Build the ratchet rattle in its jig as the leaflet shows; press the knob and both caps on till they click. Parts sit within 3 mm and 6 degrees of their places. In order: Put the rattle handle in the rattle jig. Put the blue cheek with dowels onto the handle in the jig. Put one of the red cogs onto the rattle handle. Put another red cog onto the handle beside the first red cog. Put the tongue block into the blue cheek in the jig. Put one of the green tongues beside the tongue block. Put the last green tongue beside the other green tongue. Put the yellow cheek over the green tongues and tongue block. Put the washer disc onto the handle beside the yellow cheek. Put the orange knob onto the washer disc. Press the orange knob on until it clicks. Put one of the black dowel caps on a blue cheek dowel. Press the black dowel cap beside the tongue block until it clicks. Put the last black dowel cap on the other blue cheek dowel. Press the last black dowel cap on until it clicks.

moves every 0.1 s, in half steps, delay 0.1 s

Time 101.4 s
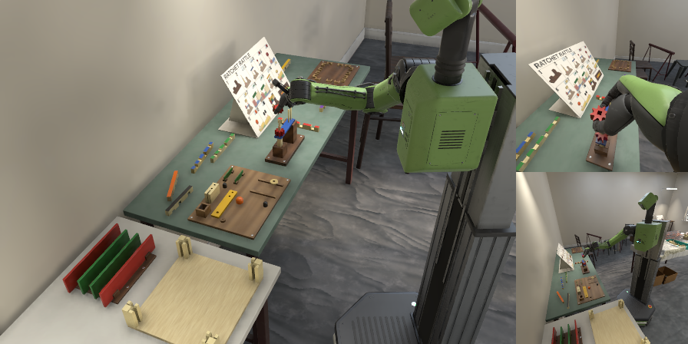C537 R515732644450582527542496591014t515526624i516564625m507545563r490542556e597715622

R503538503496502501500
R500528500
R500516500
hold
hold
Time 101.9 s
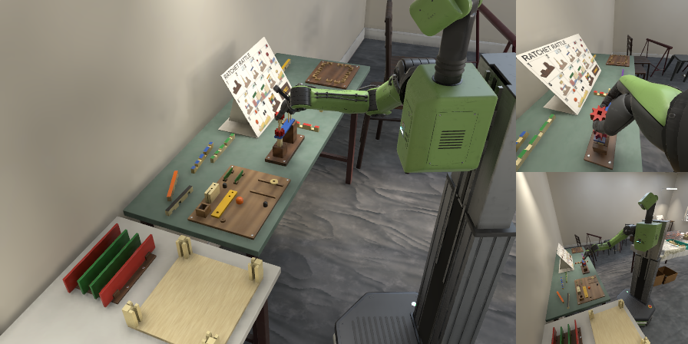C537 R515739645450582526544498590014t515526624i516564625m507545563r490542556e599717621

R499502499
hold
hold
R497502497
hold
R499502499500500500500
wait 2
R500510500
R500516500499500501500
R500516500
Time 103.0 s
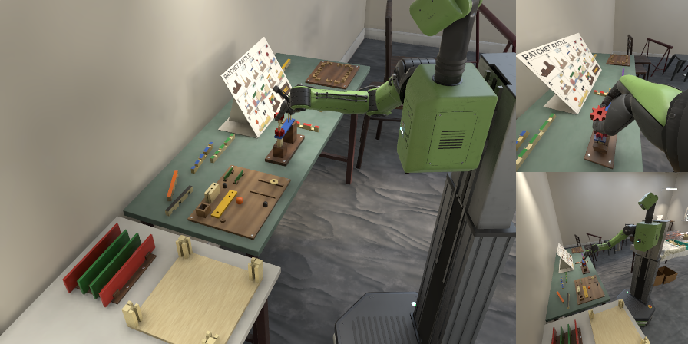C537 R515740645449582525544499590014t515526624i516564625m507545563r490542556e599717621

R500512500
R499510499499500499500
R499508499
R499504499500500500500
hold
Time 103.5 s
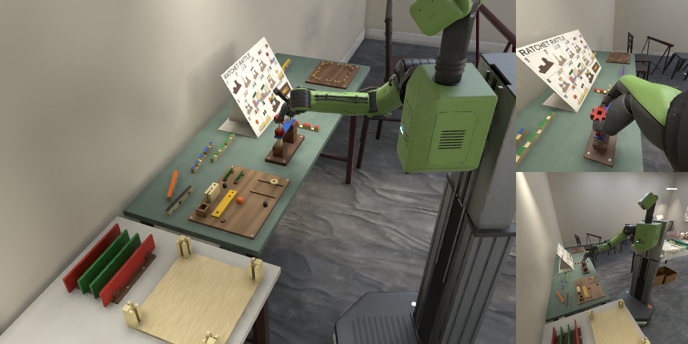C537 R515742645450583524544500590014t515526624i516564625m507545563r490542556e600718620

hold
R500506500
R500520500e500518500
R499536499e499536501
R499544499e497546500
R499540499e497540500
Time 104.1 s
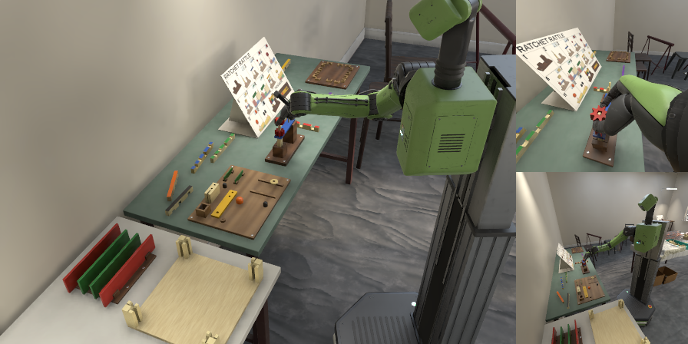C537 R515746645449583525544500590014t515526624i516564625m507545563r490542556e600722620

R499530499e500528500
hold
hold
hold
hold
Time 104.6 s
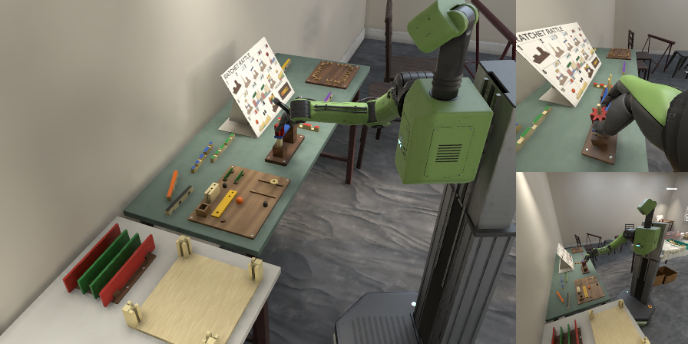C537 R515752645449583525544500590014t515526624i516564625m507545563r490542556e600728620

Rt501508498i501494498r500501499
Rt500503499i500497499
Rt500499500i500501500r500499500
Rt500498500i500501500r500499501
Rt500497500i500503500
Rt500496500i500504500
Rt500492500i500509500m500499504r500499503
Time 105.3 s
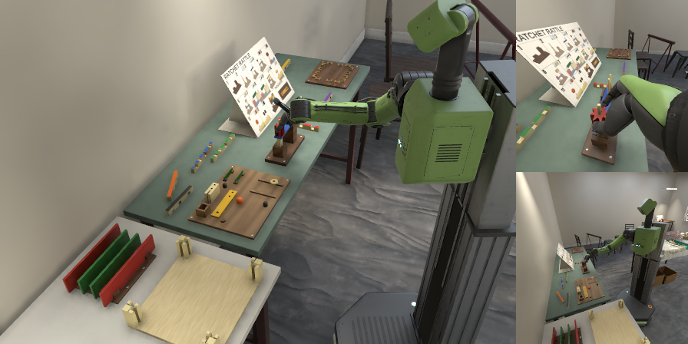C537 R515752645449583524544500590017t515524624i515567625m507545563r490542556e600728620

Rt500495500m500500506r500499505
Rm500500506r500498506
Rm500500506r500499506
Rm500499505
R503488497503500500500m500499504r500500503
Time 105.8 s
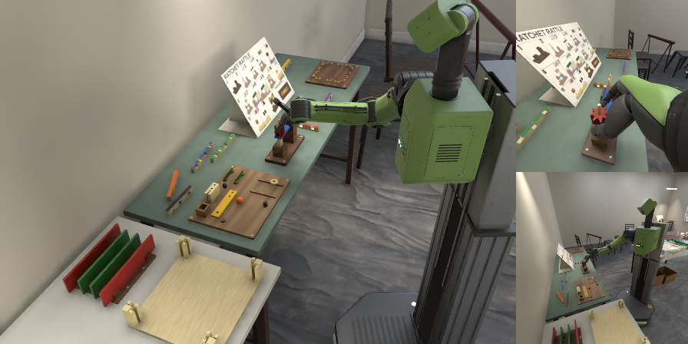C537 R515752645449583524544500590028t515518624i515576625m507544570r490540563e600728620

R507468496504502499500t500498500i500502500
R507448496506504500500t500490500i500511500
R503434497508506503500t500484500i500517500
R497440503507506510500m500500501
R491458508505506517500
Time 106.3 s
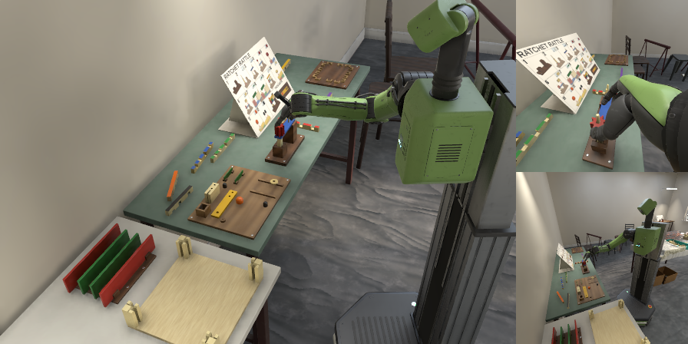C537 R516741644449581529546496589040t515509624i515585625m507543574r490540566e598724623

R491478508504504516500t500497500
R496492504
hold
hold
hold
hold
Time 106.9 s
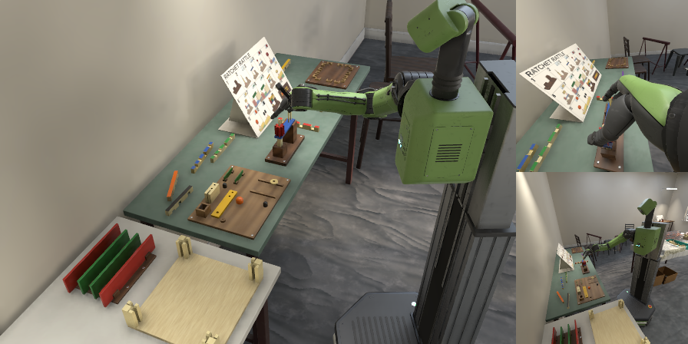C537 R515735646443575533549498587052t515501624i515593625m507543574r490540566e597722625

hold
R500502500
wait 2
B500500501
B500500508
R500502500 B500500519
B500500533
R499502499 B500500545
B500500555
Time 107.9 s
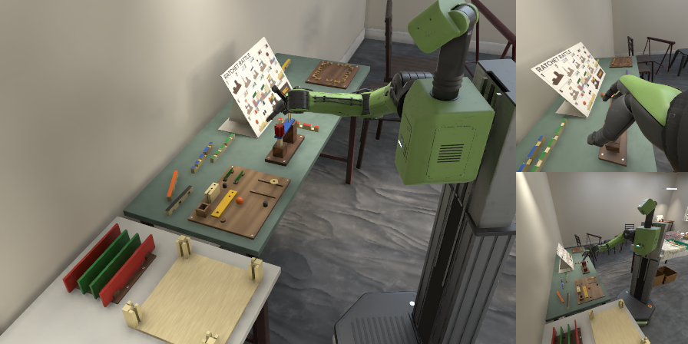C537 R508735640441575530544498590052t515501624i515593625m507543574r490540566e592722624

R498502497 B500500562
B500500569
B500500574
B500500578
B500500578
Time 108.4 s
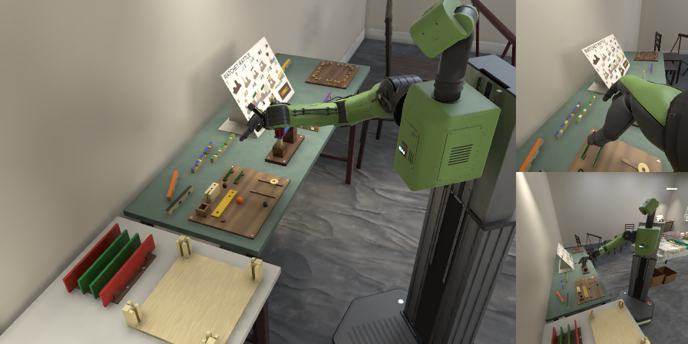C537 R481735609436575515522499598052t515501624i515593625m507543574r490540566e567722613

B500500577
B500500573
B500500567
B500500559
B500500550
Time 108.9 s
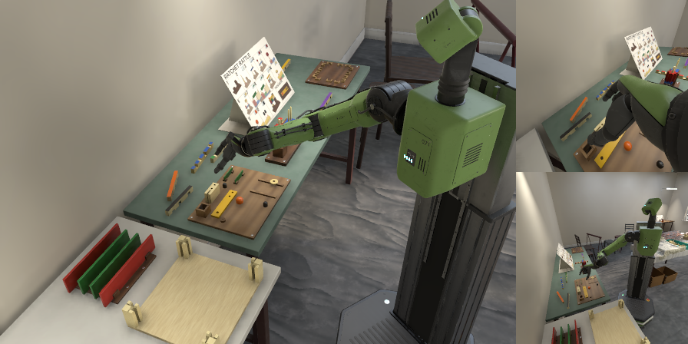C537 R462735570434575499496498600052t515501624i515593625m507543574r490540566e542722593

B500500540
R502502500 B500500528
R502502502 B500500516
hold
R500502502500500500500
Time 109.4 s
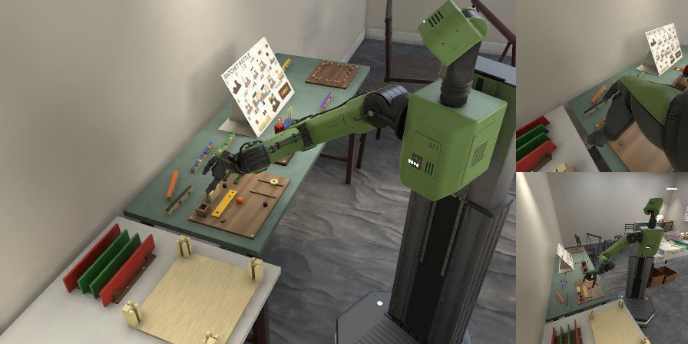C537 R456735544435575489481498598052t515501624i515593625m507543574r490540566e532722582

hold
hold
hold
R497516514500508498500
R492532532500518496500
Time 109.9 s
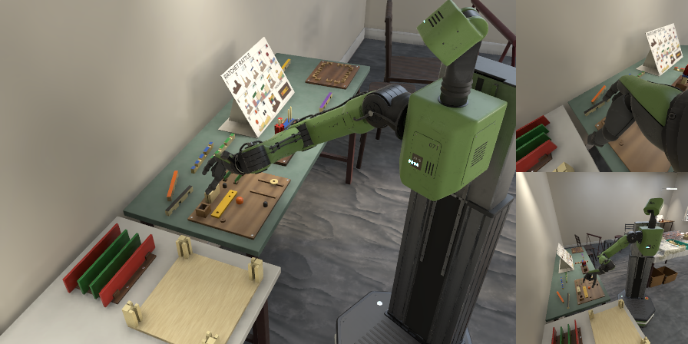C537 R456735544435575489481498598052t515501624i515593625m507543574r490540566e532722582

R490548549498526496500
R493556558498532494500
R497562564500536494500
R501560566500536494500
R507560566502534496500
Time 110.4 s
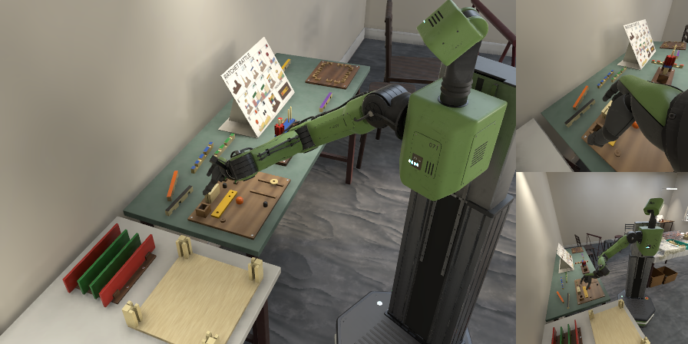C537 R454749560438578506509500600052t515501624i515593625m507543574r490540566e534723581

R511554564504532496500
R513548557504528496500
R512540549504526496500
R514534539504520498500
R512528531504516498500
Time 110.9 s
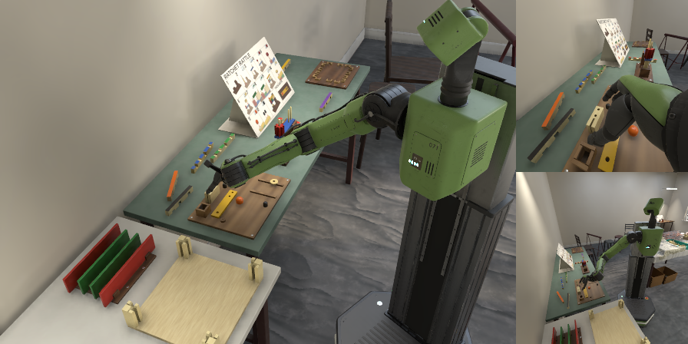C537 R457761576445580524535496594052t515501624i515593625m507543574r490540566e535725581

R509520524502512498500
R507514518502510500500
R504508510
hold
hold
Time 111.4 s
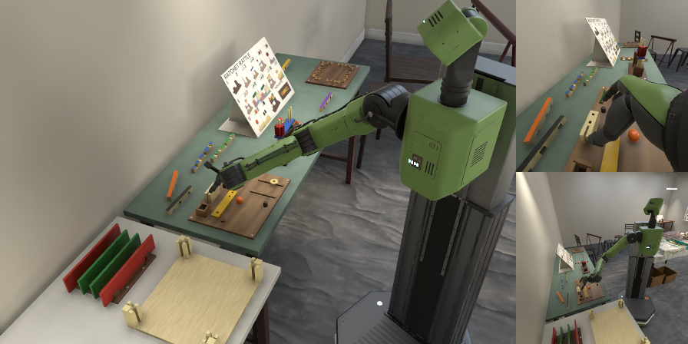C537 R459765581448580529543495590052t515501624i515593625m507543574r490540566e536726581

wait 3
R498500496
hold
R500502498
hold
hold
R488516505498500500500
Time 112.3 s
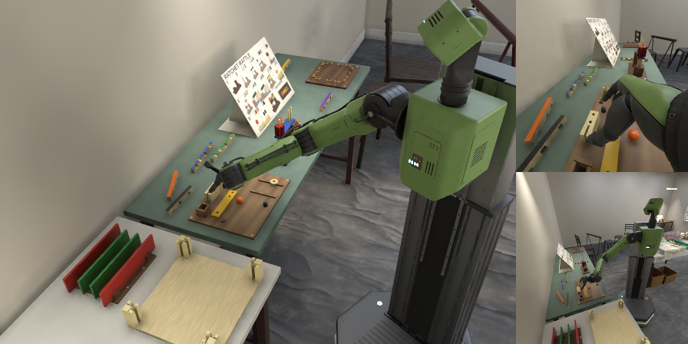C537 R459765581448580529543495590052t515501624i515593625m507543574r490540566e536726581

R478530509496500498500
R476534509494498498500
R480532509494498500500
R488532507
R492532504496498500500
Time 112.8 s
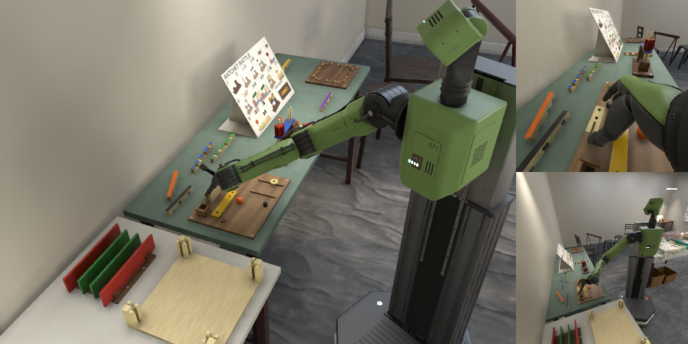C537 R454771583448582526542498591052t515501624i515593625m507543574r490540566e535727578

R494528502496498500500
R494520500
R496512498498500500500
hold
hold
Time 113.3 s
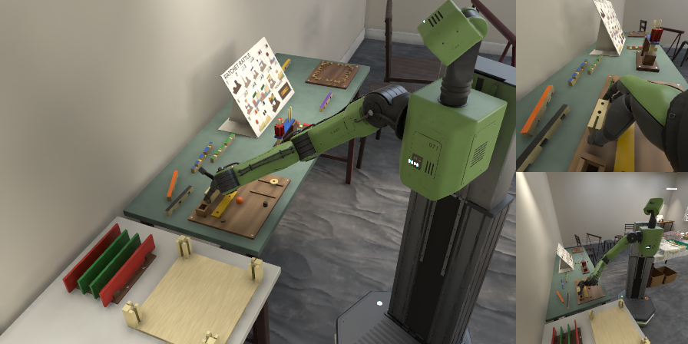C537 R453777584448582523541501591052t515501624i515593625m507543574r490540566e535728576

Rt500506500i500495500
Rt500507500i500494500
Ri500494500
R500502500t500506500i499494500
Rt500505500i499494500
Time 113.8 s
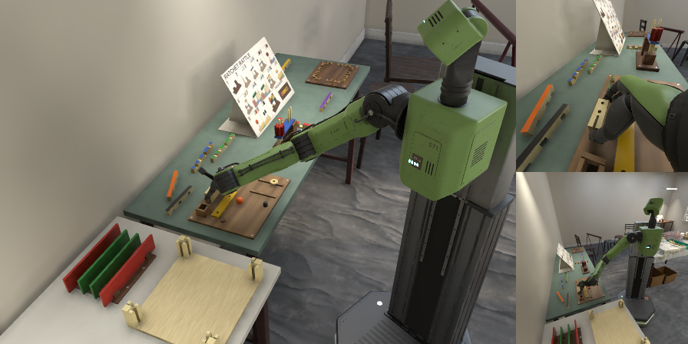C537 R453777584448582523541501591043t515507624i515587625m507543574r490540566e535728576

Rt500501500i500499500
Rt501504500i501496500m500500499
Rt500509500i501491500m500500497r500500497
Rt501511500i501489500
Rt500512500i500489500m500500497r500500497
Rm500500497r500500497
Rm500500497r500500497
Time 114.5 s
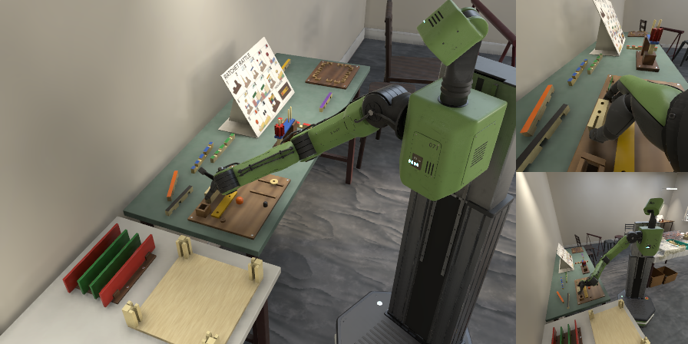C537 R453777584448582523541501591040t515509624i515585625m507543571r490540563e535728576

Ri501489499m500500497
Rm500500497r500500497
hold
Ri501489500m500500497r500501497
R500504500
hold
Rm500501498r500501499
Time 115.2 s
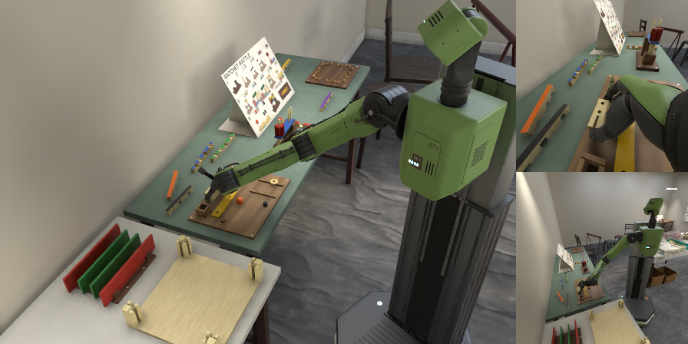C537 R453777584448582523541501591040t515510625i515585625m507543565r490541557e535728576

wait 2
R500488498502500500500m500501499r499501499
R500472496504500500500
R496452490506498500500
R493442478504494500500
R484448453500482498500
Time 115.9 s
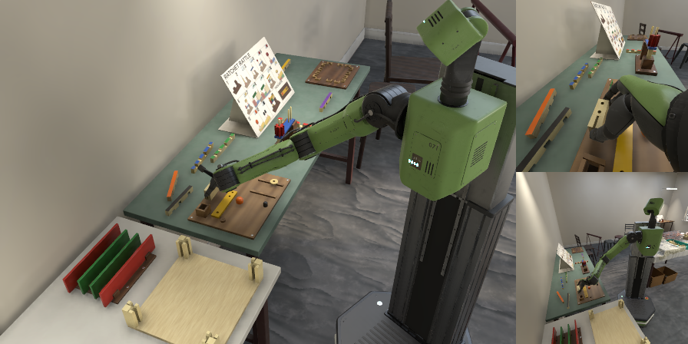C537 R453771583448582524540499591040t515510625i515585625m507545563r489543556e534727577

R475462429494472494500
R472466417492466494500
R476464415492464496500
R480460417494464498500
R482456419496464498500
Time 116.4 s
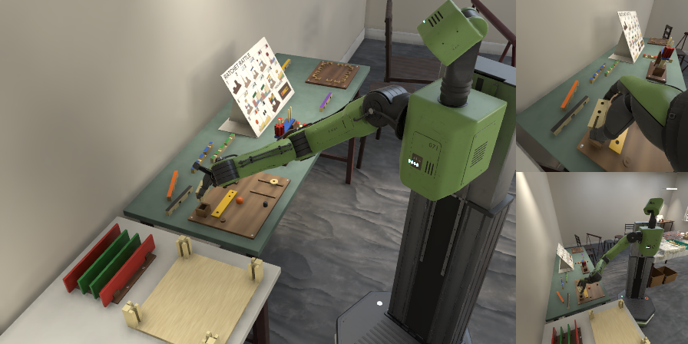C537 R447759564447584507517502599041t515510625i515585625m507545563r489543555e531726574

R484452419496462498500
R486450421498462500500
R490446422498462502500
R494444424500464504500
R499442428500464506500
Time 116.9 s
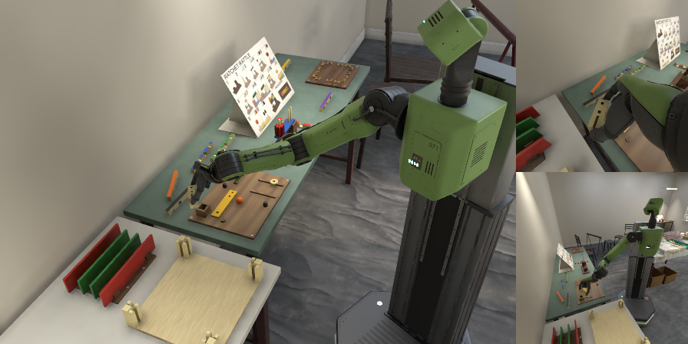C537 R443747545448585489486504599040t515510625i515585625m507545563r489543555e528727568

R501442430502464506500
R503446440502468506500
R504456452502474506500
R503474472502486504500
hold
